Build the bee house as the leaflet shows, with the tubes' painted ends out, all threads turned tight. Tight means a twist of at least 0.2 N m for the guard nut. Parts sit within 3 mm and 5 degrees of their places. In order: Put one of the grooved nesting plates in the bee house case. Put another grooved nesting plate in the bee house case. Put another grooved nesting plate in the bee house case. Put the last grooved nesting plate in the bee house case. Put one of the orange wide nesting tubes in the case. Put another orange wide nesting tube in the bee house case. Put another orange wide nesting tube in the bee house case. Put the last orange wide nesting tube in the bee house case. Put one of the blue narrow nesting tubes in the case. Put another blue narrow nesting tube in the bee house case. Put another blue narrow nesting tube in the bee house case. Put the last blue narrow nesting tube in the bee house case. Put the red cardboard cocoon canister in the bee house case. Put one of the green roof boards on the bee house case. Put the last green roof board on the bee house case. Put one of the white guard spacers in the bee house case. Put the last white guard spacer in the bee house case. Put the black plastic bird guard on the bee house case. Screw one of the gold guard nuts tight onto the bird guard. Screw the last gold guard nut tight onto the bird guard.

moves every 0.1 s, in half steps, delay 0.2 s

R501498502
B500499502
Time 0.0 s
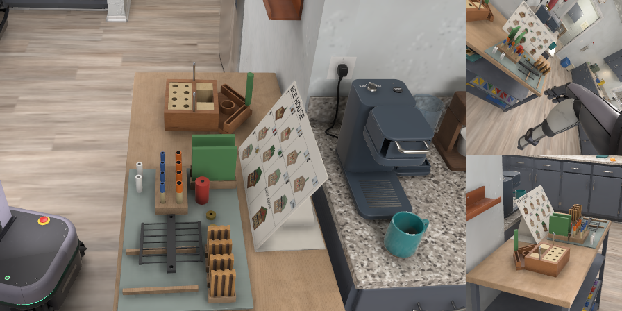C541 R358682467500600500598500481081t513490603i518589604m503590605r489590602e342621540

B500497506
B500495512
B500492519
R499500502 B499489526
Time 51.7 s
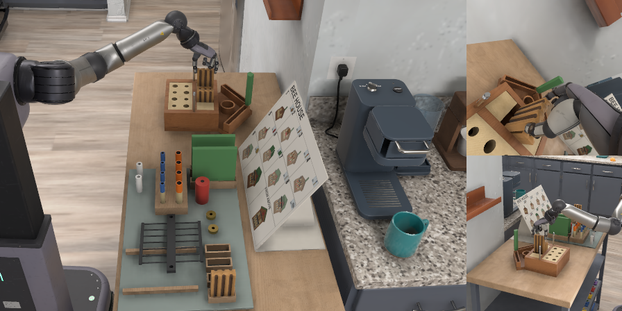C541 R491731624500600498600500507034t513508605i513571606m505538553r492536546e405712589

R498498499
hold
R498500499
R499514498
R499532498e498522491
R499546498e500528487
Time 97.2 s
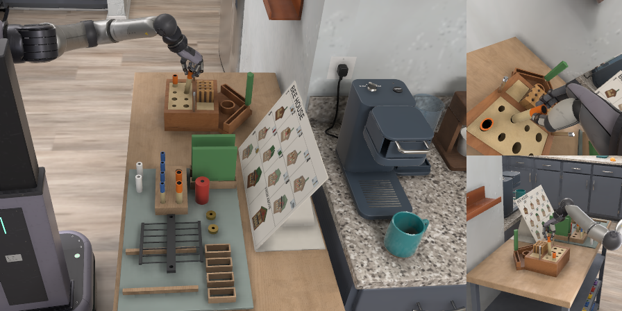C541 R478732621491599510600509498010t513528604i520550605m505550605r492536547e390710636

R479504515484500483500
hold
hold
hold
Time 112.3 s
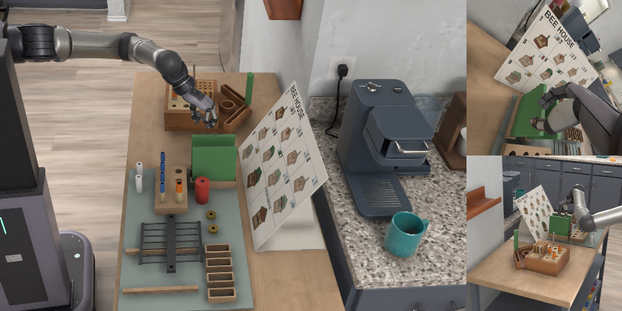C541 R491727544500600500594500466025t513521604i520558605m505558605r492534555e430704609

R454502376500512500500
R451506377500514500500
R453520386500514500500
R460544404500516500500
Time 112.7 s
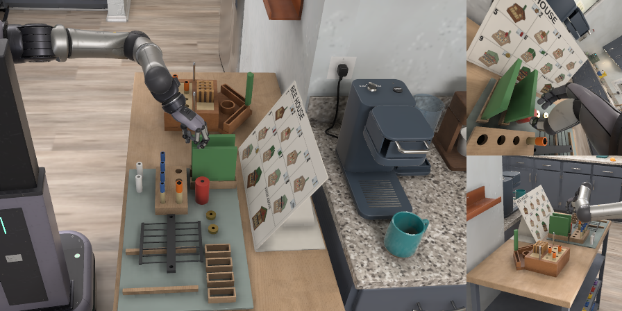C541 R484727519500600500591500458025t513521604i520558605m505558605r492534555e440694594

R471562431500514500500
R483564459500510500500
R491548481500506500500
R495528494
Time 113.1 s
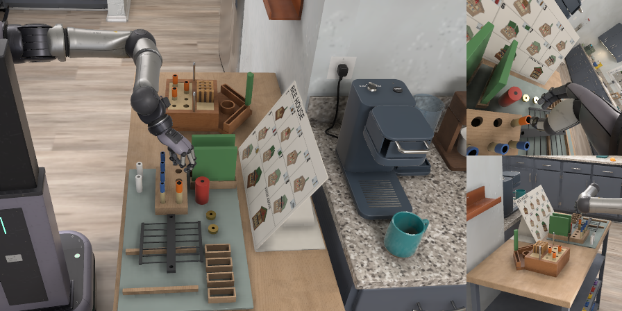C541 R478735504500600501587500450025t513521604i520558605m505558605r492534555e443688584

hold
hold
hold
hold
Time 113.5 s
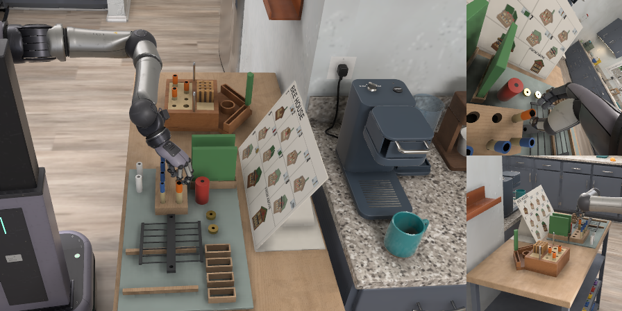C541 R477740503500600501586500449025t513521604i520558605m505558605r492534555e443688584

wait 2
R499516498498502499500
R499532498t500503500i500496500m500496500
R498544499t500504500i500495500m500495500
R499540498i500495500m500495500
R497528497t500504500i500495500m500495500
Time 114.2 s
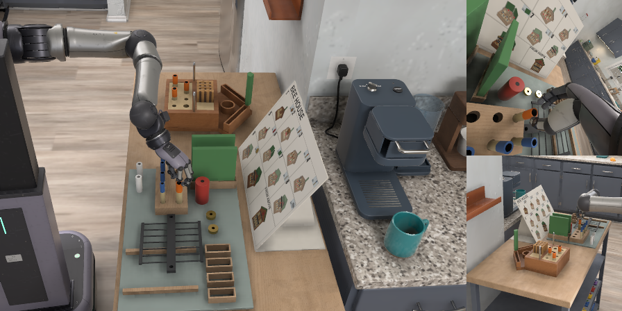C541 R477742503500600500586500448024t513521604i520558605m505558605r492534555e443688584

Rt500503500i500495500m500495500
Rt500503500i500495500m500495500
Rt500499500i500499500m500497500
Rt500504499i500498499m500499499
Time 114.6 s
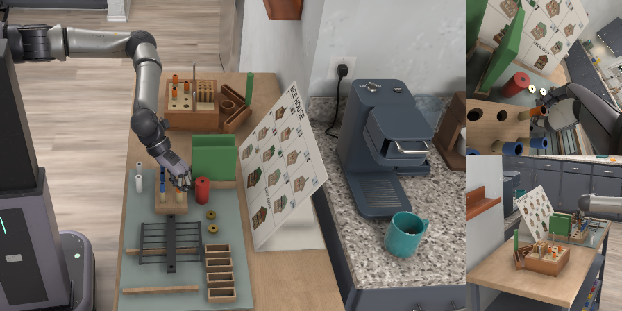C541 R477748502500600500585499448014t513525604i520552606m505551605r492534555e443688583

R498498499t501509497i499497498m500498498r500500498
R498482499t501513496i499495498m500497498
R499464498m500496498r500500497
R499452498t501510497i499494498
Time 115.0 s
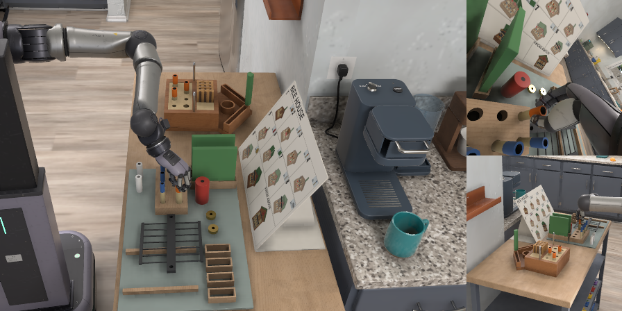C541 R477748503500600500585499448012t513525604i520550605m505550605r492534555e443688583

R499452498r500500498
R499466498r500500498
Rr500500498
hold
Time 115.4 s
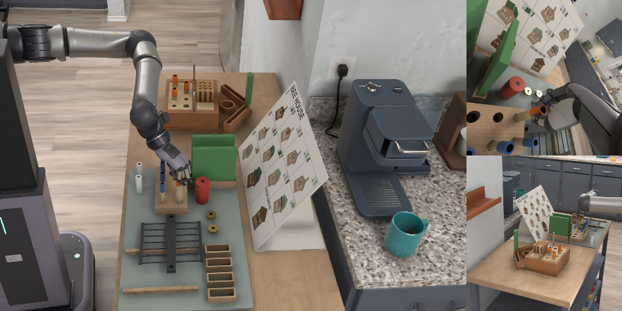C541 R477741503500600499585499448011t513527604i520551605m506550605r492534552e443689584

Rr500500498
hold
R496498499
R498484501499496502500r500501498
R497468510499492502500
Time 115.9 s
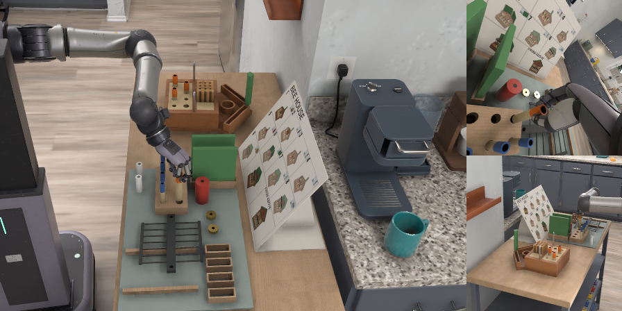C541 R477739503500600499585499448011t513527604i520551605m506550605r492534549e443689584

R498454535501484504500
R499450566501478504500
R500460598501474504500r500501499
R501470615501474504500
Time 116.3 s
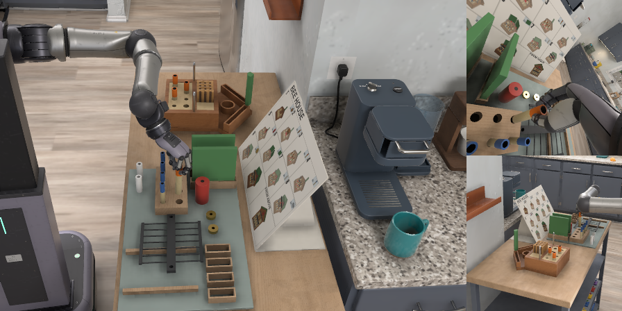C541 R477733506499600499588501453011t513527604i520551605m506550605r492535547e442689586

R500480625500474506500e459560582
R500482627500474506500e452562577
R500484627500474506500e449554574
R500484627501474504500e446544569
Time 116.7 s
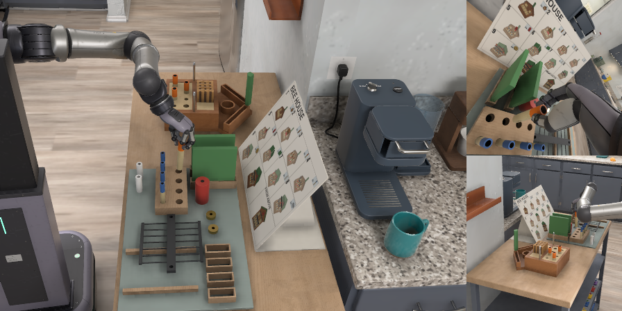C541 R478727529495600498595504469011t513527604i520551605m506550605r492536547e435700602

R500484627501472504500e445534565
R500482627499472504500e442534560
R499482629498474506500e442528554
R500482627498474506500e441528549
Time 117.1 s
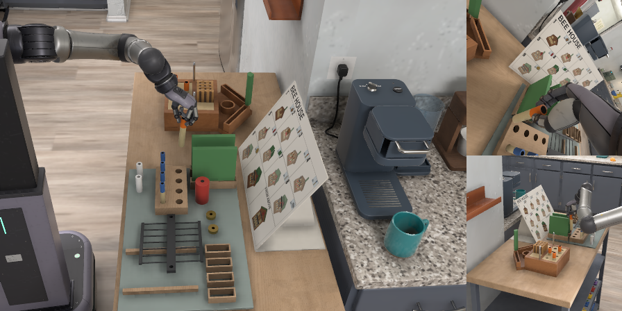C541 R478725551493600496599506485011t513527604i520551605m506550605r492536547e426707614

R500482627498474506500e446520542
R500482627499474504500e447516538
R500482627499474504500
R500484627499474504500e449486545
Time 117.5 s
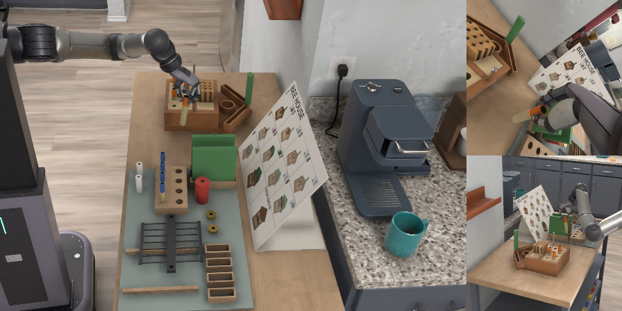C541 R478722571491599493600509498011t513527604i520551605m506550605r492536547e418711620

R500488627498472506500
R501496623498472506500
R500522606496470505500
R499550581497470503500e461520511
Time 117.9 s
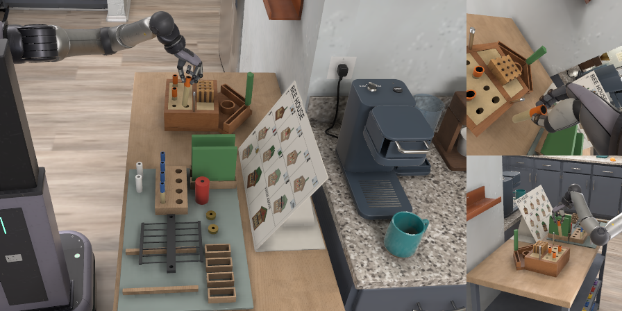C541 R478720594489599490598512514011t513527604i520551605m506550605r492536547e409710628

R498560548498476501500e470528502
R498554520499484502500
R499532502
R499516498
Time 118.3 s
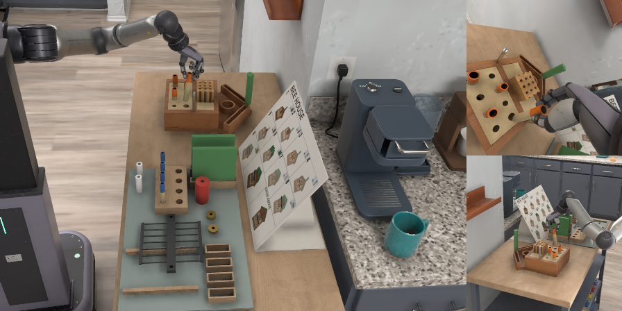C541 R478727607489598486594515529011t513527604i520551605m506550605r492536547e402712631

hold
hold
hold
hold
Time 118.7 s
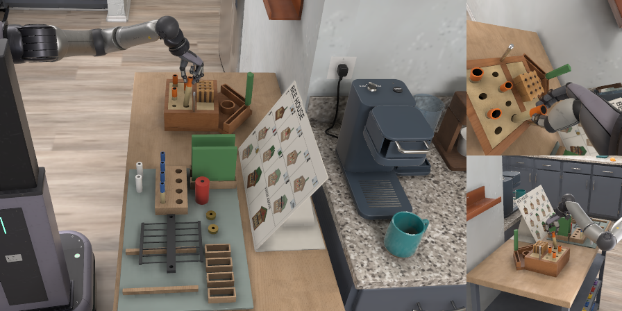C541 R478730608489598486594515531011t513527604i520551605m506550605r492536547e400714631

hold
R497502495
R497506495
R502508501
R503504503502500499500
R497502497509500492500
R486502485517500484500
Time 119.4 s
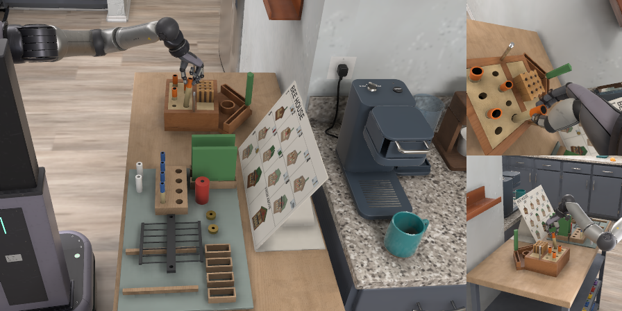C541 R479732608489598486594515531011t513527604i520551605m506550605r492536547e400714631

R478504475523500480500
R475506472523500478500e478510504
R482504478517500484500
hold
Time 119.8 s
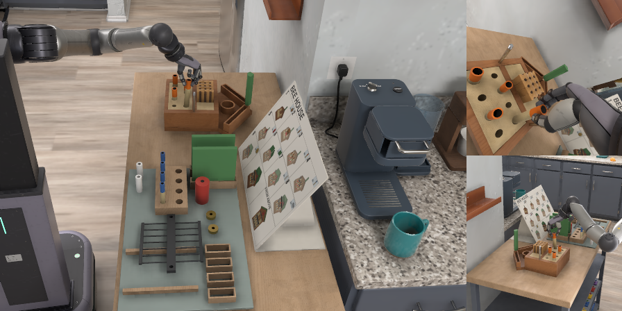C541 R477732606497600496595504532011t513527604i520551605m506550605r492536547e398714632

hold
hold
R498520499
R498540499
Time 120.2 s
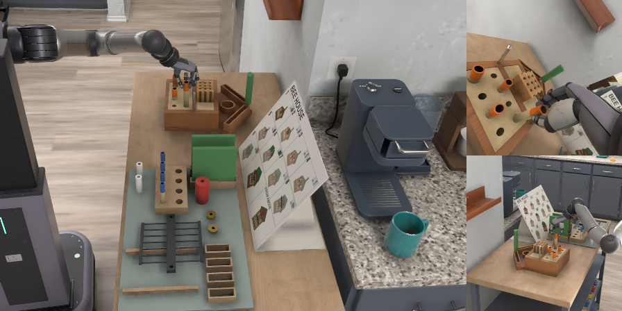C541 R476733604503600501595497532011t513527604i520551605m506550605r492536547e396715632

R498560499
R498562499t501507498i499495499m499497499e483522493
R499552498t500502500i500498500m500499500
R499536498t500499500i500501500m500501500
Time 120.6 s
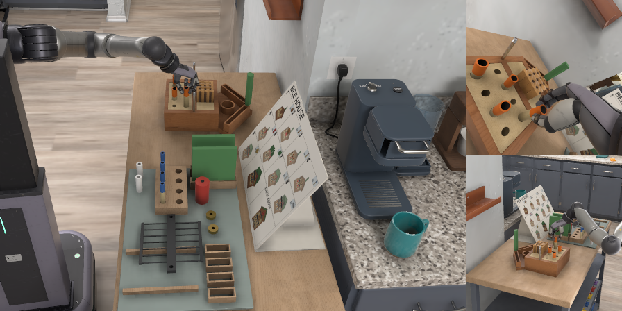C541 R476740604503600501595497532011t513527604i520551605m506550605r492536547e394716632

R499518498t500498500i500502500m501502500
Rt500497500i500504500m500504500
Rt500496500i500504500m500505500
Ri500505500m500505500r500500501
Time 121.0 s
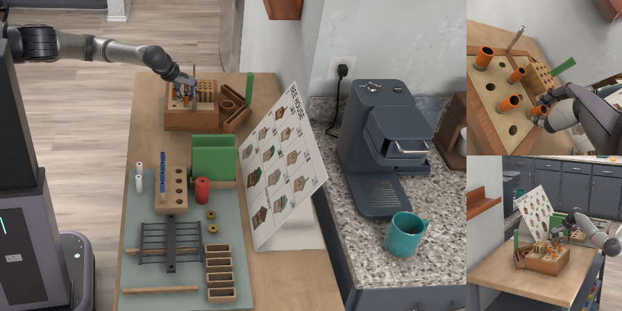C541 R476746605503600501595497532015t513524604i520553606m506552605r492536547e392719631

Rt500498500m500504500r500499504
R497496497r500498506
R497482497t500499500r500498506
R499460496r500499505
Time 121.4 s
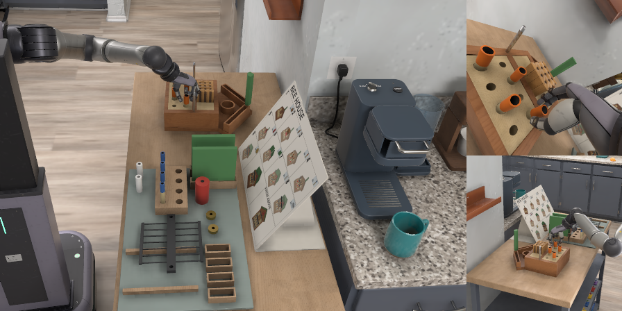C541 R476746605503600501595497532023t512522604i520557606m506557605r492535549e391719631

R501430490500504500500e527478502
R506410479500508500500i500499499r500500502e540472499
R515412448499514502500t501504499i500497499m500498499e562472489
R527430418501516502500t500502500i500498500m500498500e582472477
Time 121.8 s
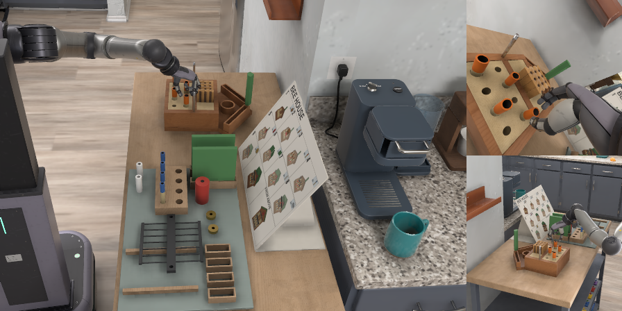C541 R476739604503600501595497531024t512521604i520558606m506558605r492534555e393717632

R535460391501516502500t500502500i500499500e592476465
R539486378500514500500t500505499i500498499m499497499r500501498e591480454
R530504371500514500500t500500501i500500501m499500500r500500501e584484450
R516512369500514500500t500501500i500499500m500499500r500500501e574488447
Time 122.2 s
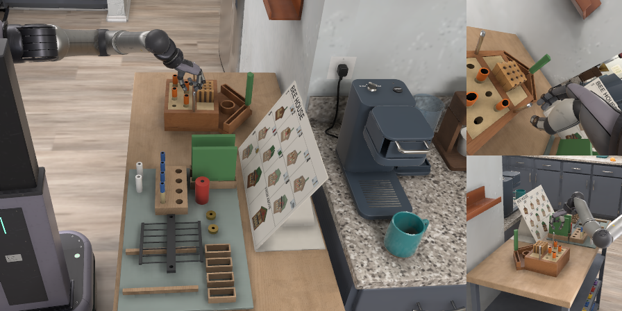C541 R481728590501600501597498523020t513523604i520556605m506556605r492534555e405712629

R495514369499514502500t500504499i500497500m500498500r500500499
R478512370498514501500t500499501i500501500m500501501r499500500
R458512375498514499500t500498501r500500501
R444512381498514499500i500502500r500500501
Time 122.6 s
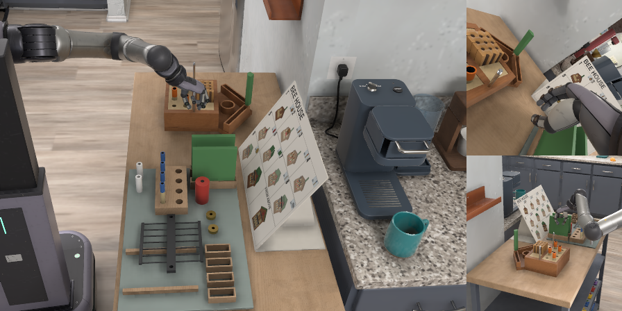C541 R483730568501600501599499515015t513526603i520553605m505554605r492534555e419710620

R431512388500514500500
R426512390499514502500
R428520399499512502500
R435528412499512502500
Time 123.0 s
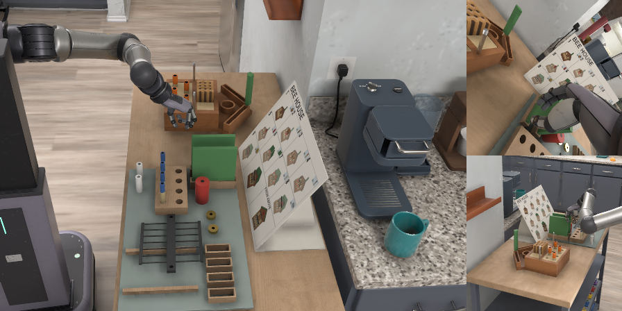C541 R472732545501600500600499505020t513523605i520555605m505556606r492534556e430705609

R454536438499510502500e520492468
R473538465499508502500
R489528486
hold
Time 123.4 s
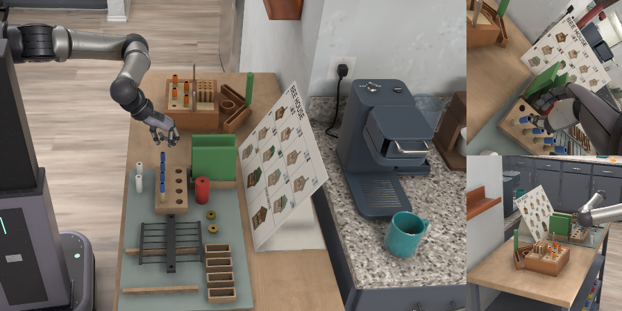C541 R464737534501600500600499500020t513523605i520555605m505556606r492534555e434702603

R499504498
hold
hold
hold
hold
